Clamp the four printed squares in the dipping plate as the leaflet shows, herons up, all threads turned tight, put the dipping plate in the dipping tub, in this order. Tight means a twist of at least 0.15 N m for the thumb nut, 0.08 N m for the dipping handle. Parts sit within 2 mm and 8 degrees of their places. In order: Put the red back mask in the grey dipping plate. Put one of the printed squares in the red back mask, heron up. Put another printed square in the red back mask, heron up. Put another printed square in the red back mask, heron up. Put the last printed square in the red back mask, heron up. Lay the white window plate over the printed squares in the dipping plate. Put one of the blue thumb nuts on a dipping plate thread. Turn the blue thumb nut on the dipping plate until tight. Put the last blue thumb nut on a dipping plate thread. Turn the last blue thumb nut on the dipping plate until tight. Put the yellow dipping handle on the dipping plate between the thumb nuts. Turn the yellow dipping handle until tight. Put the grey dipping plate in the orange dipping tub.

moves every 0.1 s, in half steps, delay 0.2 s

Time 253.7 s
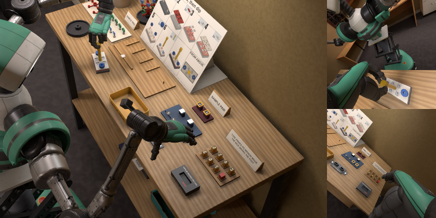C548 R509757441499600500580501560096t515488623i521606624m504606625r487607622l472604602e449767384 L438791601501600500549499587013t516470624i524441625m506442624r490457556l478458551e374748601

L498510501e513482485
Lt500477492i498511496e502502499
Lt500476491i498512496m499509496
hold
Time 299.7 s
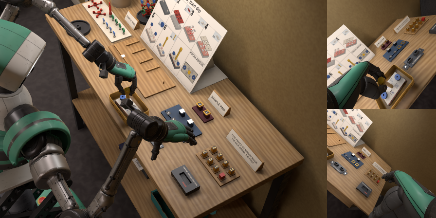C548 R509757441499600500580501560096t515488623i521606624m504606625r487607622l472604602e449767384 L470796537501600492403499477004t515464624i523440626m506450624r490457556l478458550e380718580

hold
Lt503487496i498513495
L498500501t501496499i500504499m500501500
L498498501t500501500i500499500m500499500
L500498500t500501500
L500494500t500502500i499499500m500497500
L500488500t500502500i499498500m500497500
L500472500t500505500i500495500m500492501r500501502l500501501
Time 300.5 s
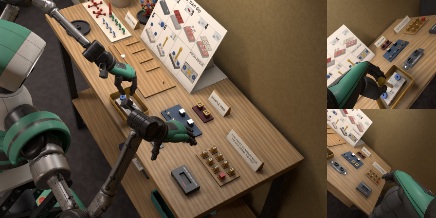C548 R509757441499600500580501560096t515488623i521606624m504606625r487607622l472604602e449767384 L470796537501600492403499477008t515466624i523439626m506449624r490457556l478458550e380718580

L497456499t501512500i500489499m500481501r500503503l501503503e485486496
L491444495t501519500i500483499m500474500r500501505l500501504e479482497
L480442490t500519500i500483499m500478500r500501504l501502504e473482499
L465442481t500517500i501485500m500483500l501501505e466480498
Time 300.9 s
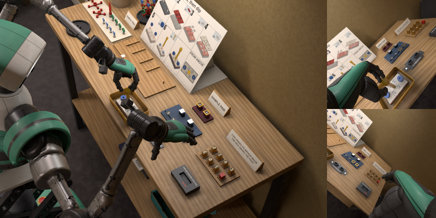C548 R509757441499600500580501560096t515488623i521606624m504606625r487607622l472604602e449767384 L470790537501600492403499477029t515476624i523429625m506434625r490460558l478460553e378716580

L450446475t500515500i501486500m500486500r500500502e463486506
L447450472t500511500m500489500r500500502l500499503e467496515
L451458472t500505500i500495500r500500502l500500502e473498513
L462470480r500500502e481498507
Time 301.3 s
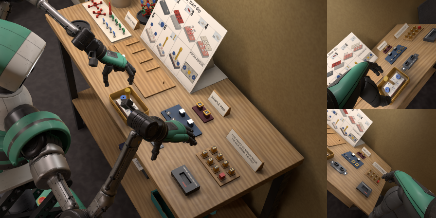C548 R509757441499600500580501560096t515488623i521606624m504606625r487607622l472604602e449767384 L462778533501600492403499477074t515498624i524408625m506410625r490460562l479461558e371713580

L473480486r500500502e487502506
L488488493r500500502e495502504
Le501502502
L500498500
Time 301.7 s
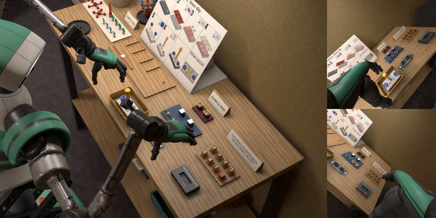C548 R509757441499600500580501560096t515488623i521606624m504606625r487607622l472604602e449767384 L455773529501600492403499477080t515501624i524405625m506406625r490460565l478461559e366712582

hold
hold
hold
hold
